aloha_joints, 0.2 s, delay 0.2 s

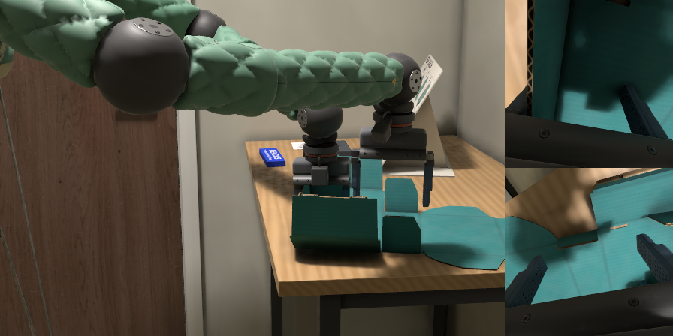R joints 65 15 -79 70 66 -85 -34, 886 27 106, 0 -1 -100, -100 5 0, 109. L joints 56 40 -83 92 62 -75 -38, 760 186 13, 3 0 -100, 100 -5 3, 80. Torso joints 871. Base. Camera 828 -1206 471, -15 96 -25, 99 15 -2
[0.982, 0.691, -1.450, 1.613, 1.074, -1.313, -0.664, 0.72, 1.131, 0.265, -1.385, 1.214, 1.145, -1.484, -0.591, 0.99, 0.871, 0.000, 0.000, 0.000]

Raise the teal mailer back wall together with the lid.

[0.979, 0.681, -1.452, 1.591, 1.096, -1.323, -0.677, 0.73, 1.131, 0.256, -1.383, 1.187, 1.141, -1.472, -0.610, 0.99, 0.871, 0.000, 0.000, 0.000]
